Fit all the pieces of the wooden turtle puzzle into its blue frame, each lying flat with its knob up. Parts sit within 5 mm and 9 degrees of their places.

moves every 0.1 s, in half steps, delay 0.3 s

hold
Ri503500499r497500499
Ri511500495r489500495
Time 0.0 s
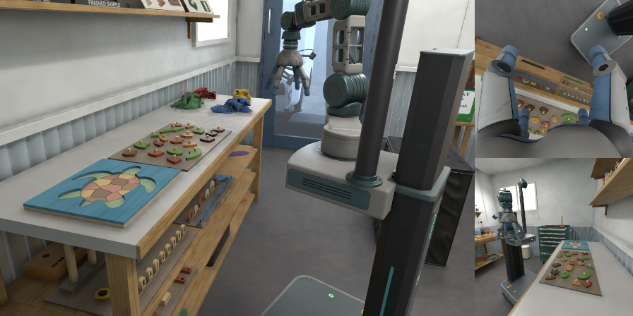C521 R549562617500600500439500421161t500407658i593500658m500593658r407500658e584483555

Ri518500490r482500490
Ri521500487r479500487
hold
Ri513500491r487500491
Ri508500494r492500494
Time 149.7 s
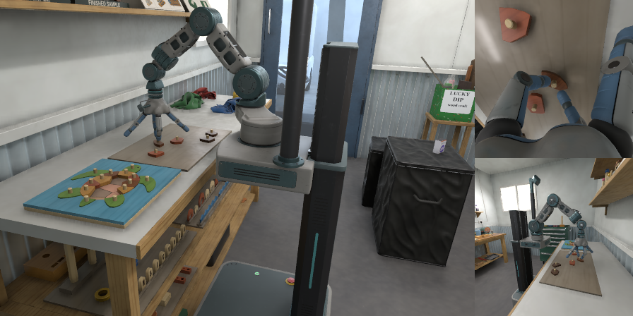C521 R416613605501600500464500593022t500480658i624500638m500521658r376500638e468500588

Rt500512494i498500502m500482491r502500502
Rt500501500i500500499m500498500r500500499
R500498500t500500501m500499500
R500486500t500506497i499500501m500491495r501500501
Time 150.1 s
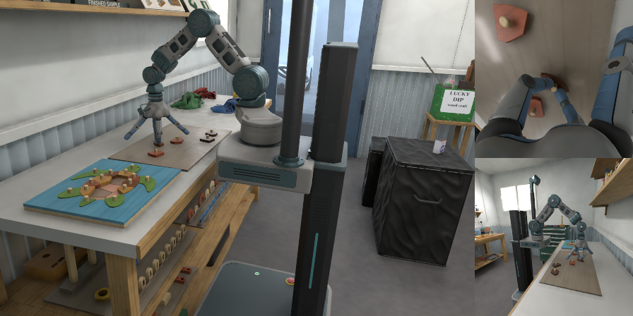C521 R416616605500600500464500593010t500486657i624500638m500515657r376500638e466501588

R500472498t500512493i495500505m500482489r505500504
R500464490500498500500t500509494i493500506m500486492r507500506
R497462480500496500500t500508496i493500506r507500506
R493468458500492500500t500509495i493500506m500485492r507500505
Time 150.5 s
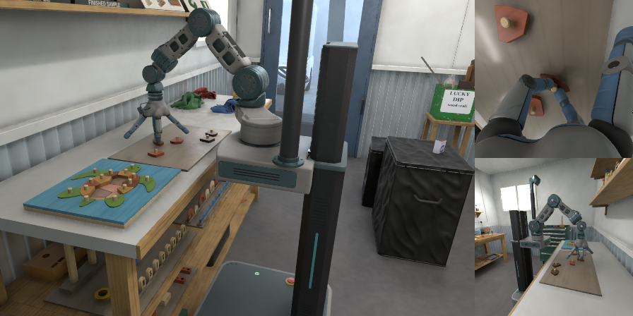C521 R416613604500600500464500593007t500488657i622500640m500513657r378500640e468500588

R490476438500488500500t500512493i493500505m500481489r507500505
R488486418500484500500t500513493i494500504r507500505
R487492404500480500500i495500503r507500505
R485496398500480500500i494500504m500480488r507500505
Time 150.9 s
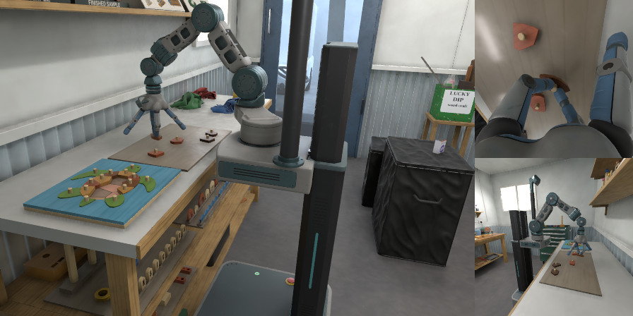C521 R415606598500600500460500592007t500488656i615500646m500513656r385500646e470497585

R483498395500480500500i493500504r506500504e489502458
R485502396498480498500i493500504r503500502
R487500398498480500500r500500499
R483500397498478500500i496500502r499500499
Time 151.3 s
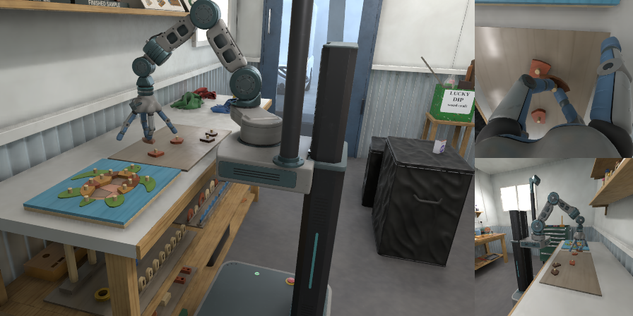C521 R412605577500600500448499585006t500488656i608500651m500513656r393500652e469494576

R483500397500478500500i496500502r500500499
R485500398500480500500i496500502r504500502
R485500398500480500500
R485500398498480500500i497500501r506500503
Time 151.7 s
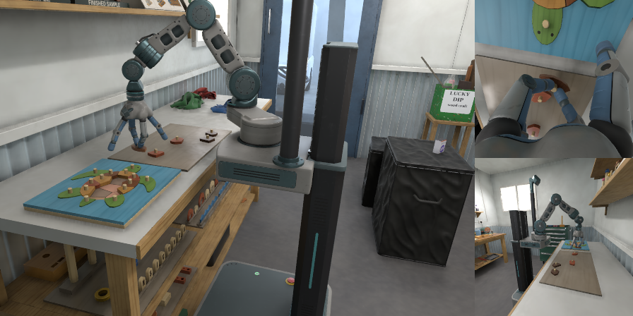C521 R409605555500600500435500576006t500488656i602500654m500513656r395500652e465495566

R485500398498480500500
R485500398500480500500
R485498398500480502500r503500501
R485500398500480502500
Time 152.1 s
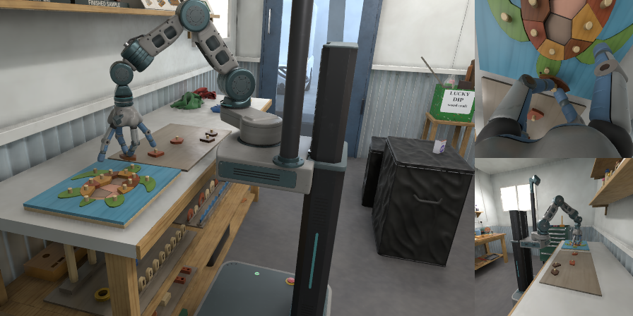C521 R405605530500600500423500564006t500488656i598500656m500513656r400500655e458496553

R485500400498480500500e474520445
R485500398498480500500e474524443
R485500400500478500500e474526439
R487500404500480500500
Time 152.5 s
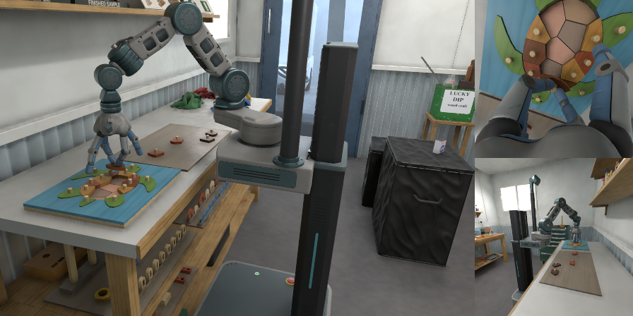C521 R402605511500600500415500553006t500488656i597500656m500513656r403500656e454498543

R486502412498482500500
R488502430498486502500
R491504450500490502500
R495510470
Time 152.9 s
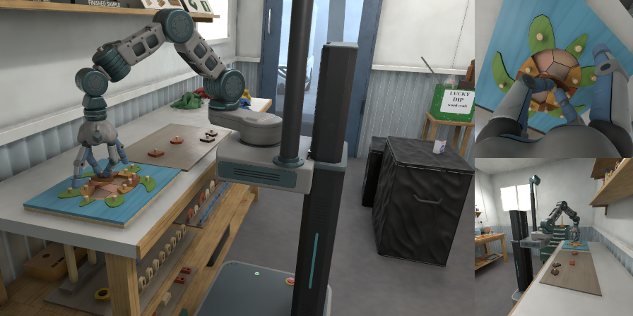C521 R399605487501600500408501538006t500488656i597500656m500513656r403500656e447505527

R498516484500498500500
R500520494
R500522500
R500514502
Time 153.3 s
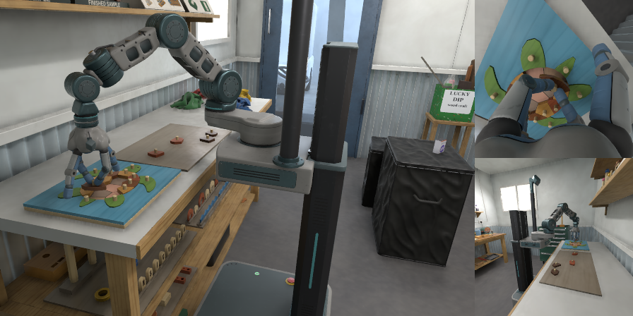C521 R397607480500600500406500534006t500488656i597500656m500513656r403500656e445507522

hold
hold
R502502500500512502500
R502506500500522502500
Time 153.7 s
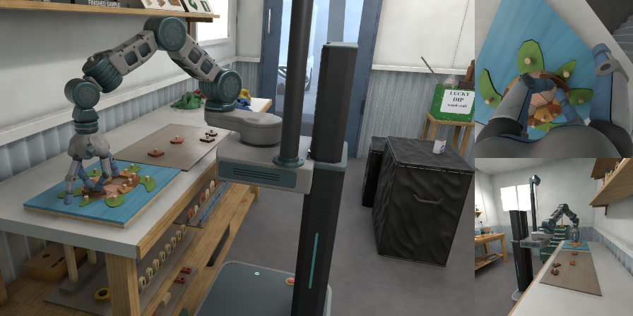C521 R397610479500600500406500534006t500488656i597500656m500513656r403500656e444509521

R502506500500518502500
R500506500
R500508500
R500510500
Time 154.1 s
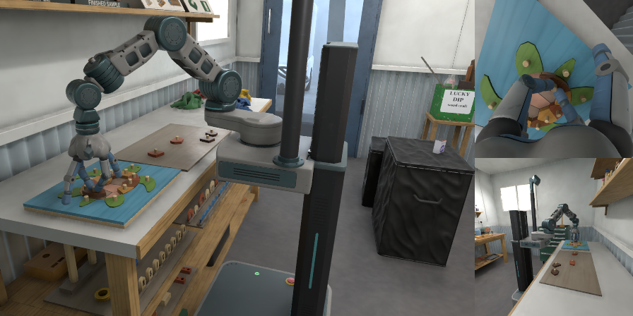C521 R398611479499600500410499543006t500488656i597500656m500513656r403500656e444508521

R500512498
R500512498
R500510500500502500500
R500506500
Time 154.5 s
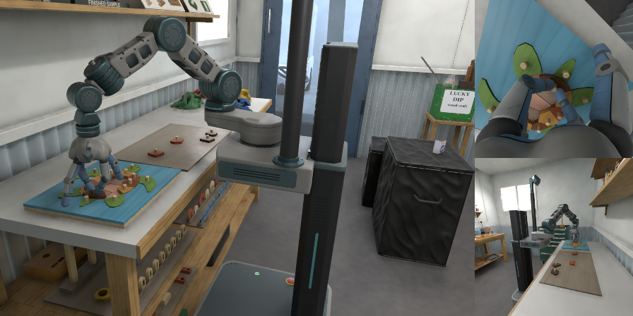C521 R398613479499600500410499544006t500488656i597500656m500513656r403500656e444509520

hold
hold
hold
Rt500506497m500490495
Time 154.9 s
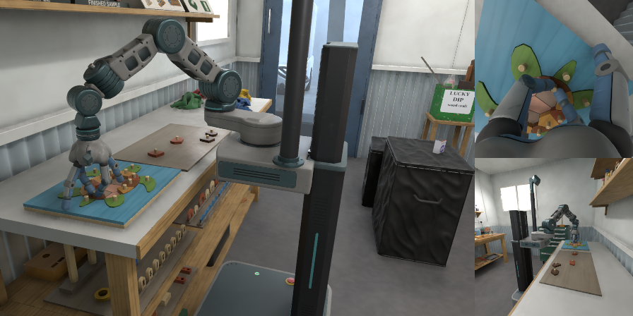C521 R398615479499600500411499545006t500488656i597500656m500513656r403500656e443510519

Rt500501500m500501500
Rt500498500m500502500
Rt500496500m500504500
Rt500492500i508500496m500507500r492500496
Rt500491500i517500490m500508500r486500492
Rt500494501i518500489m500505501r481500489
Ri517500488r484500490
R500492500i513500491r489500492
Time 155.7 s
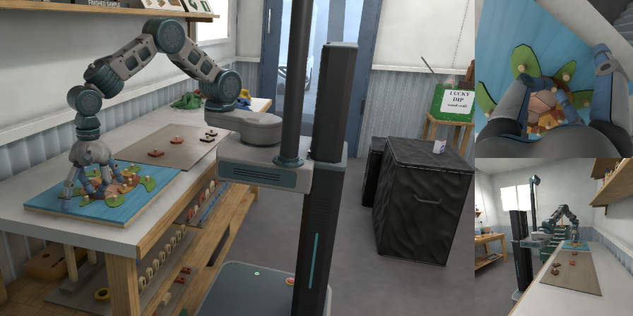C521 R397615479499600500411499545018t500482656i600500654m500519657r400500654e443510519

R500480500t500499501i509500493r491500492
R502472506500498498500r493500494
R504472514500496498500i502500498
R507478532500490500500i501500499
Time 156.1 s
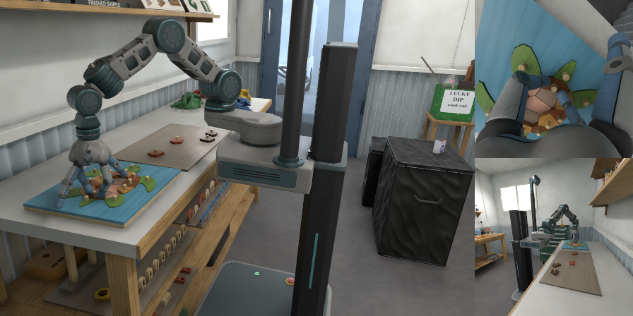C521 R397614479499600500411499545026t500478657i620500641m500522658r382500643e444509520

R513484552500482500500
R518490577500474500500
R521494595500468500500e532478567
R525496605500464500500e532480569
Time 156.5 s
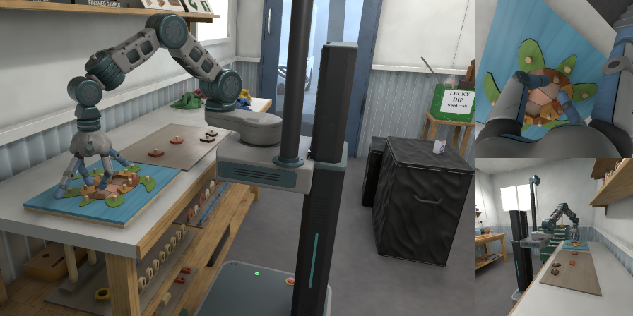C521 R398609482499600500409499541026t500477658i624500639m500522658r376500638e446506523

R525498607500464498500e534478569
R525500605500464498500
R525500605502464498500
R527498607502464500500
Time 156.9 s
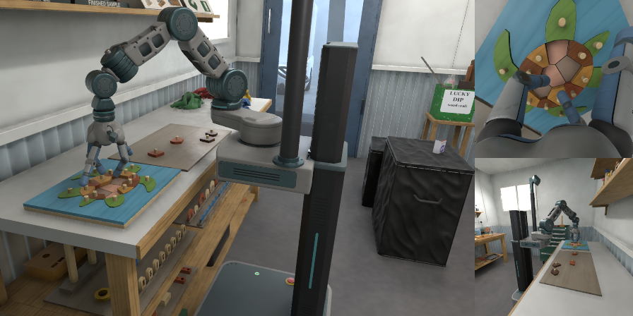C521 R403607501499600500402499520026t500477658i624500638m500522658r376500638e452501536

R527500605500464500500
R525500605500464498500
R525500607502464498500
R525500607502464500500
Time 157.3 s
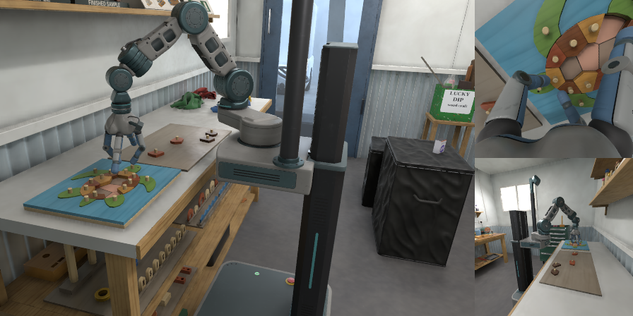C521 R408607524499600500400499492026t500477658i624500638m500522658r376500638e459497550

R527500605502462500500
R525500601502464500500
R523500595500468498500
R518502583500472498500
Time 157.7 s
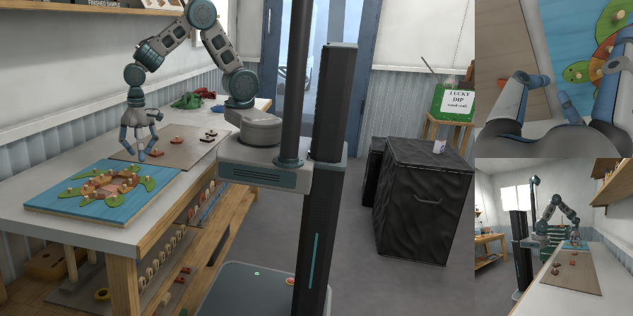C521 R414607547500600499406499466026t500477658i624500638m500522658r376500638e466494562

R514504564502478500500
R511506542502486500500
R505510522502492500500
R502514510500496500500
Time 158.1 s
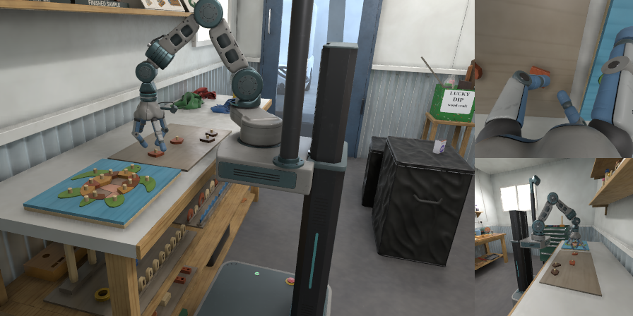C521 R419607569500600499418500442026t500477658i624500638m500522658r376500638e472493572

R502516504
R502514500
hold
hold
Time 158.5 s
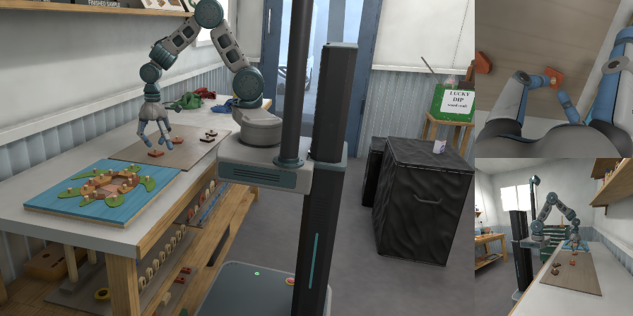C521 R420609574500600500422500437026t500477658i624500638m500522658r376500638e472494574

hold
hold
R498514500t500506500m500494500e494510502
R498528500e486516502
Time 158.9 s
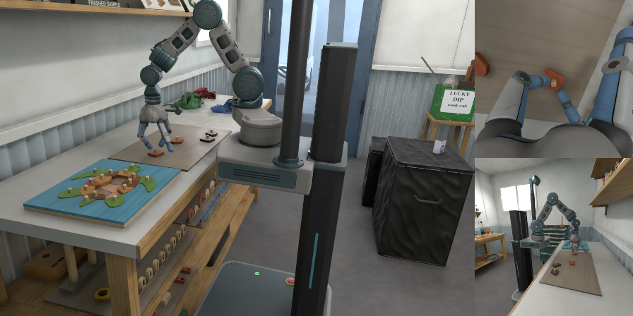C521 R421611574500600500422500437026t500477658i624500638m500522658r376500638e471494574

R500524502t500506500m500494500e488510502
R500510500t500503499e496508502
R500502500t500509496i499500501m500488494r502500502e500502500
Rt500502499i500500499m500498499r499500500
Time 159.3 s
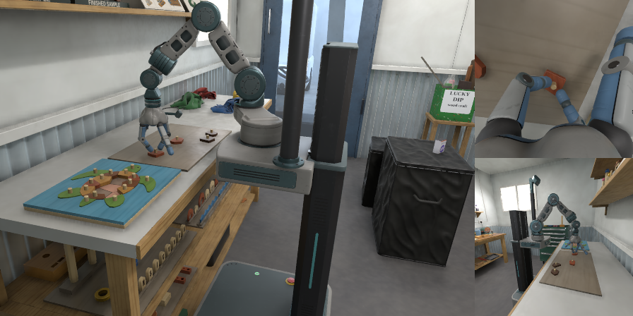C521 R420615574500600500422500437016t500483658i624500638m500517658r376500638e469497574

Rt500509496i499500501m500487493r503500503
Rt500515492i495500504m500477486r505500504
Rt500519488i493500506m500471480r507500506
R500498500t500517489m500473481r507500506
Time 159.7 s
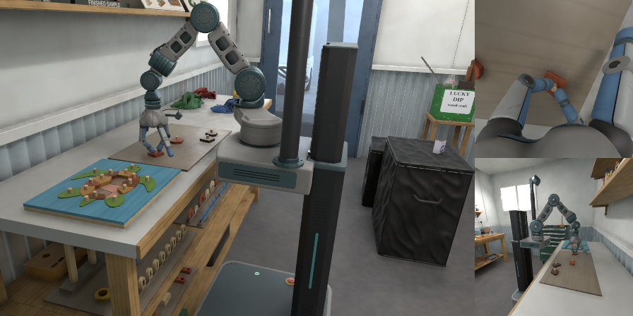C521 R420616574500600500422500437009t500486657i623500639m500514657r376500639e469497574

R500486500t500516490i493500505m500474483r507500505
R500472498i493500505r507500505
R498460488500496500500t500516490i493500505m500473481r507500505
R497454474500488500500i493500505r507500505
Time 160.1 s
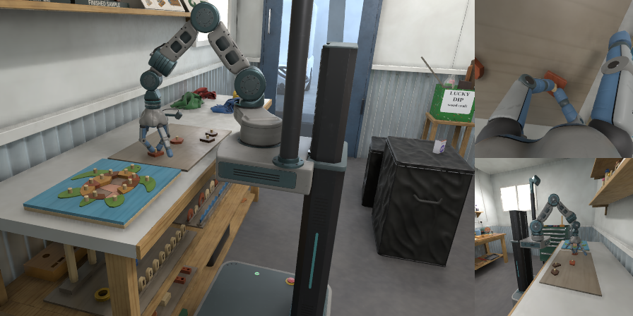C521 R420614574500600500422500437005t500488655i616500644m500513656r384500645e470496574

R493458448500478500500i493500505r507500505
R490468422500466500500t500517490i493500504m500472481r505500503
R485482394500456500500i493500504r501500501
R481492375500448500500
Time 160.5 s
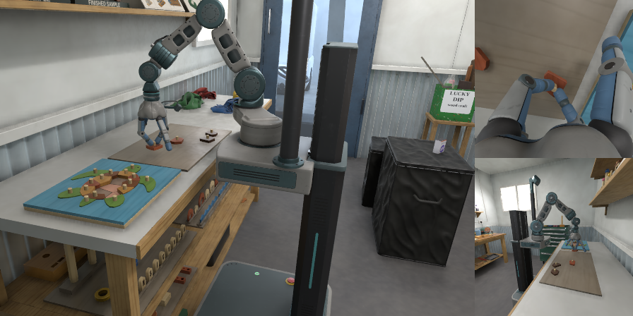C521 R420606570500600500426500433005t500488655i609500650m500513656r391500650e473494573

R482496369500444500500i495500502r500500499
R482500367500444500500i496500502r498500499
R482500367500446500500
R484500369500446500500i497500501r503500501e464520435
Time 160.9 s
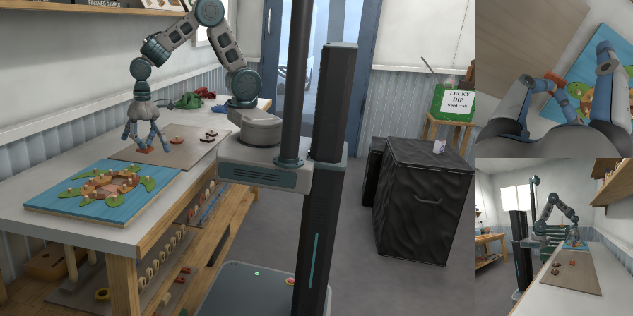C521 R416603543500600500458500409005t500488655i601500654m500512656r394500652e470492561

R482500369500444500500r501500500e466524433
R484500371500444500500
R483502375498448500500r503500502
R483502387498454500500r506500503
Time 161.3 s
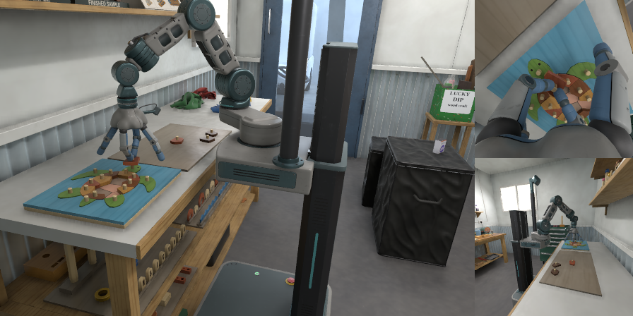C521 R412603514500600500498500400005t500488655i597500656m500512656r395500653e462496546

R488502412498464500500
R490506436500472502500r502500501
R495516462500482502500r502500501
R497524480r503500501
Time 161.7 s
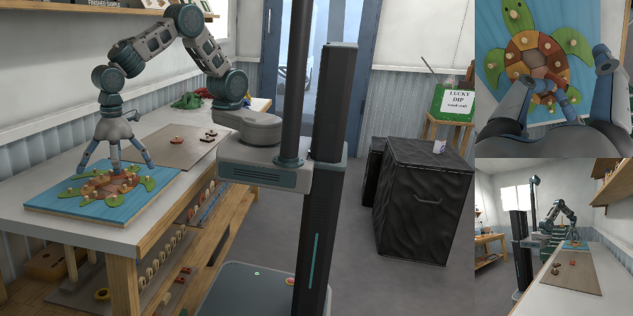C521 R409603492501600500529500404005t500488655i597500656m500512656r398500654e456500535

R498528492498498500500
R500528498
R500518500
hold
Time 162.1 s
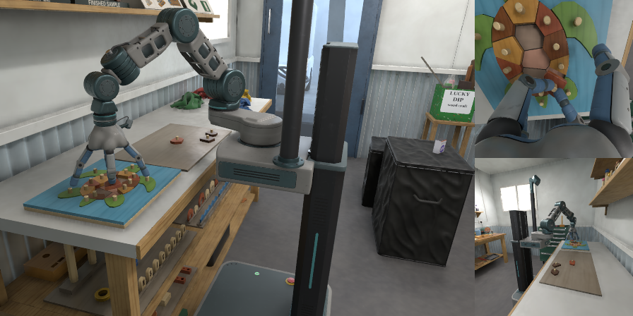C521 R408607485500600501540500408005t500488655i597500656m500512656r402500655e452503527

R500500502
hold
hold
hold
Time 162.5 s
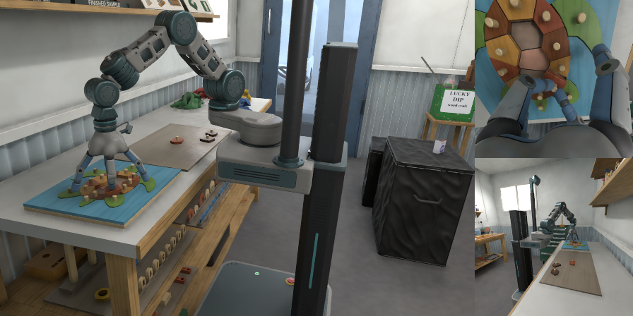C521 R408610485500600500540500408005t500488655i597500656m500512656r403500656e451505526

R502504500500492500500
R502506502498484500500
R500506502498488500500
R500504500
R500508500
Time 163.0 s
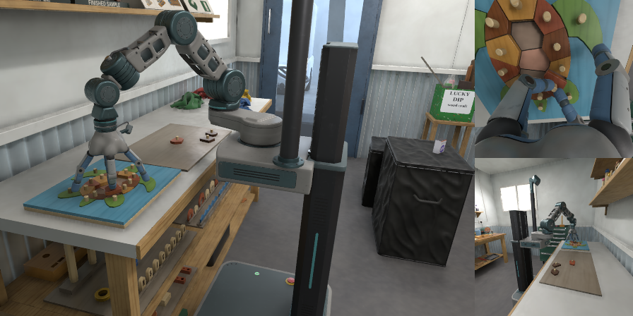C521 R408611485500600500544500410005t500488655i597500656m500512656r403500656e451505526

R500512500
R500512500500502500500
R502512498
R502510498500504500500
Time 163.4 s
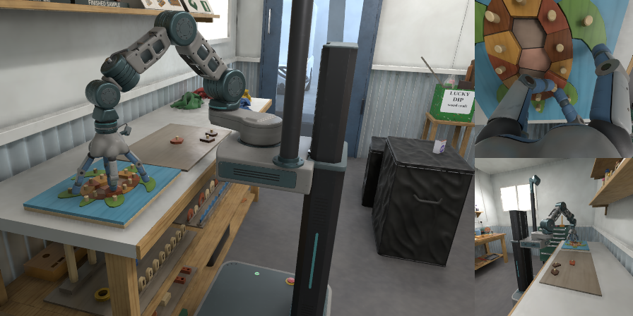C521 R408612485500600499547499412005t500488655i597500656m500512656r403500656e451505526

hold
R500502500
hold
hold
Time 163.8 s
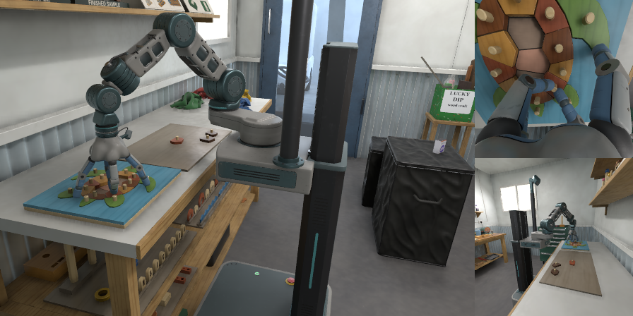C521 R409615485500600499545499411005t500488655i597500656m500512656r403500656e450506525

Rt500513493m500479487
Rt500504498m500492496
Rt500499500m500501500
Rt500497500m500503500
Rt500495500m500505500
Rt500492500i512500494m500507500r487500493
Rt500493501i518500490m500507501r485500492
Ri516500491r481500488
R500498500t500497501i516500488r484500489
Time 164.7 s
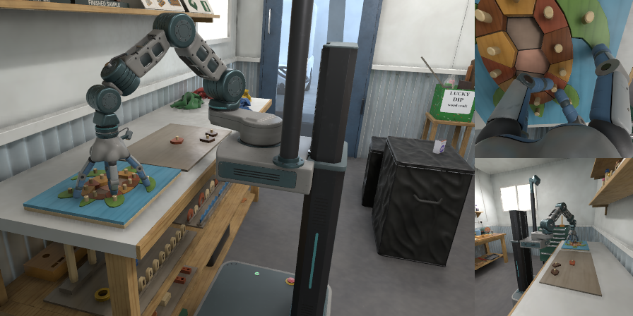C521 R409615485500600499545499411013t500484656i597500656m500516656r403500656e450506525

R500486500t500498502i512500491m500502501r487500490
R502474502i509500492
R506470508500502500500r496500496
R509476520t500500499i502500498
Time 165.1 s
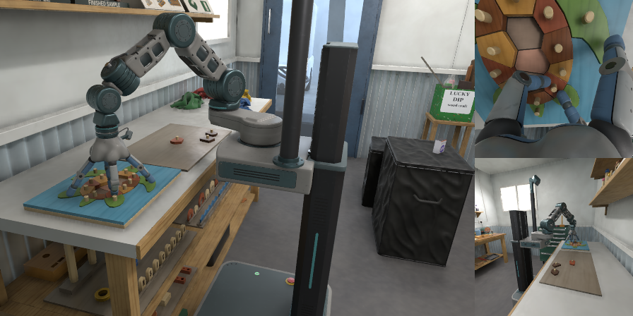C521 R409615485500600499545499411024t500478657i614500646m500522657r385500645e450506525

R517482542502504500500
R526486565500508500500
R536490585500510500500e540476561
R541494599500510500500e546478565
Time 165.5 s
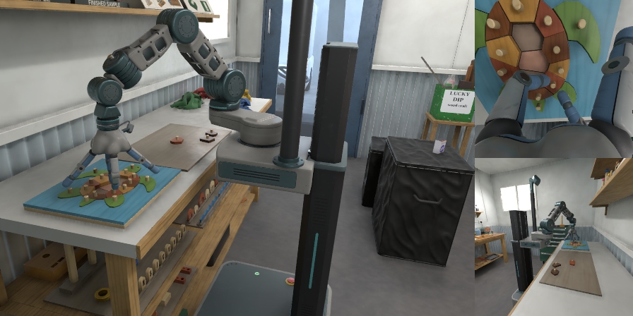C521 R410609486500600499544499410027t500477658i624500639m500523658r377500639e453503528

R543498603500510500500
R545500603500512498500
R545500603502512498500
R543500603502512498500
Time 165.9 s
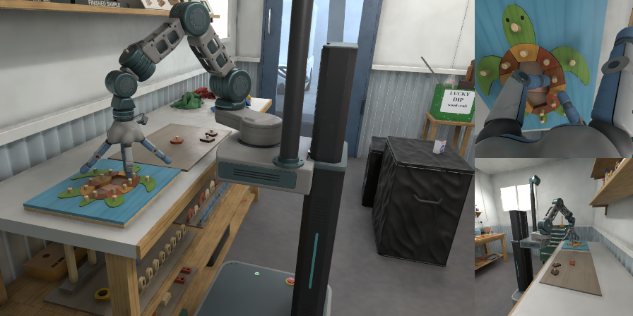C521 R417607504499600499538499408027t500477657i624500638m500523658r376500639e461498540

R543500603502510500500
R543500605500510500500
R543500605500512498500
R543500603502512498500
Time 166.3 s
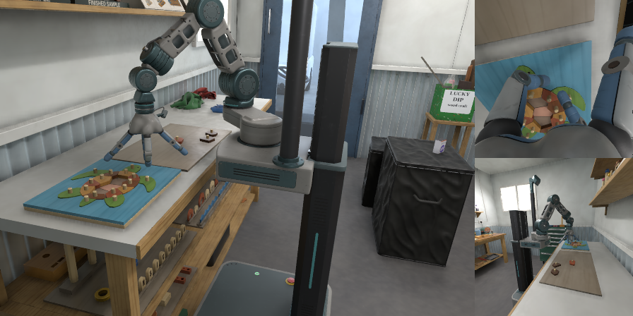C521 R426607526500600499530499405027t500477657i624500638m500523658r376500639e471492554

R545500603502512498500
R545500603502512500500
R543500603500512500500
R543500603500510500500
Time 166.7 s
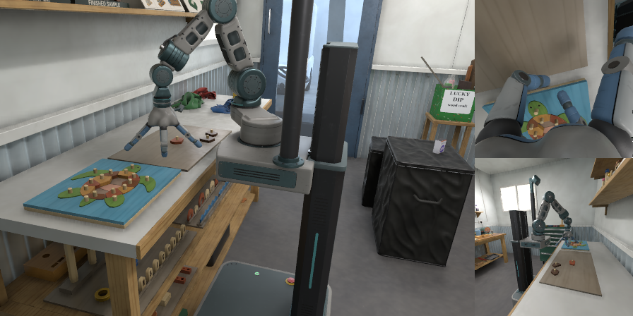C521 R437607551500600499521499402027t500477657i624500638m500523658r376500639e485488567

R543500603502510500500
R545500605502512498500e543504533
R543498603502512498500
R545500603500512500500
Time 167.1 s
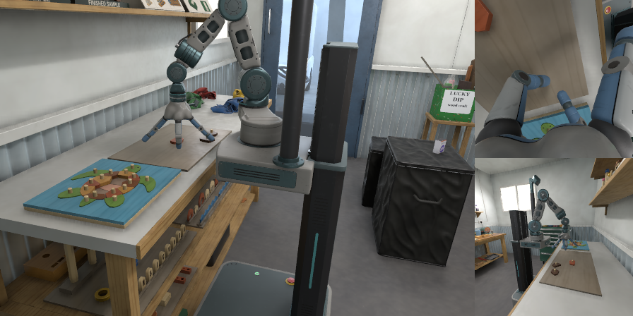C521 R446607574499600499513499401027t500477657i624500638m500523658r376500639e495487575

R541500603500512500500
R541500603502512500500
R541500597502510500500
R538500589502510500500
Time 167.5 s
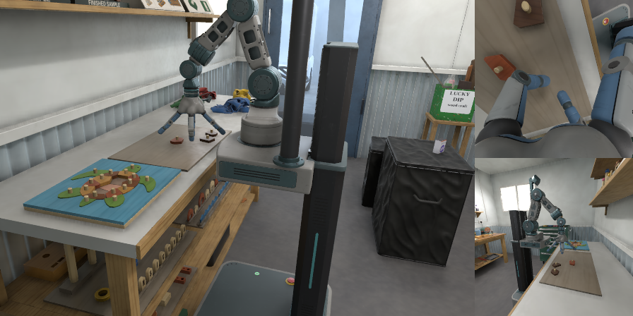C521 R455607593500600499505499400027t500477657i624500638m500523658r376500639e501488581

R530502571502508500500
R523504553502506500500
R513508530
R506512516
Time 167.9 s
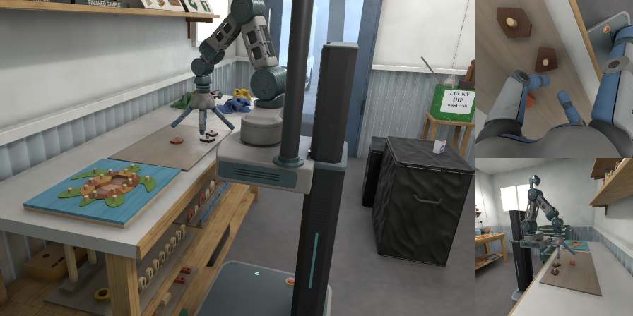C521 R464607614500600499497499400027t500477657i624500638m500523658r376500639e505489588

R502516506
R502516502500502500500
R500510500
hold
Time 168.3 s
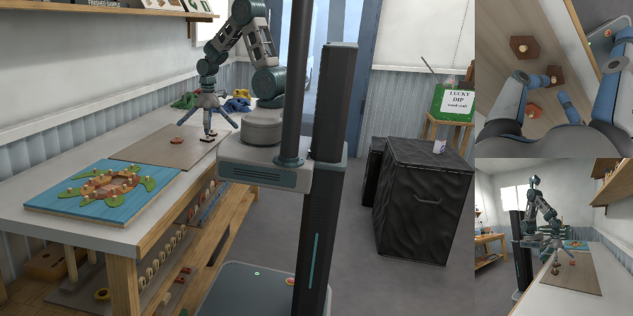C521 R467609622500600500495500400027t500477657i624500638m500523658r376500639e505491592

hold
hold
R500516500t500505501m500495500
R500528498t500509501
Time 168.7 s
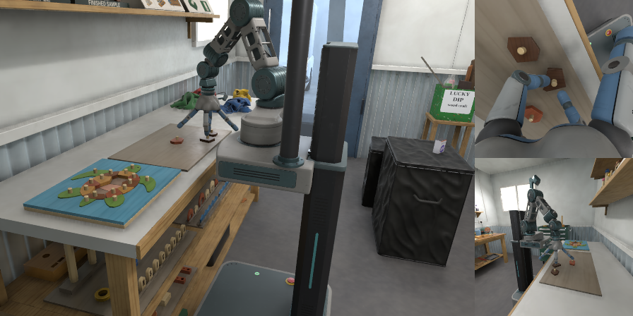C521 R467611622500600500494500400027t500477657i624500638m500523658r376500639e504491593

R500524500t500504500m500495500
R500510500t500505500m500495500
Rt500504498m500496498
Rt500513493i498500502m500482490r502500502
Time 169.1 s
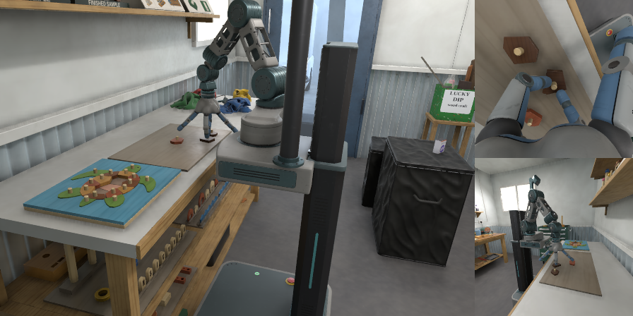C521 R467615622500600500494500400016t500484658i624500638m500518658r376500639e502493595

Rt500505497i499500500m500492496r500500499
R500498500t500510495i497500503m500483491r503500502
R500486500t500518489i495500504m500471481r505500504
R500474498t500525483i493500506m500463471r507500506
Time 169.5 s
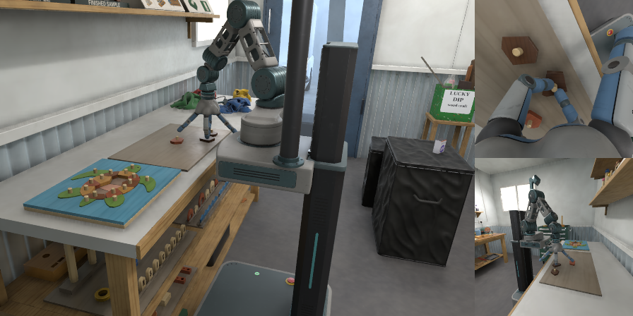C521 R467615622500600500494500400007t500488656i623500639m500514656r377500639e502493595

R496464490500502500500t500524484i493500505m500465473r507500505
R489462480500504500500t500522485i493500505m500466474r507500505
R477468461500508500500t500522486i493500505m500467475r507500505
R468476439500512498500i493500505r507500505
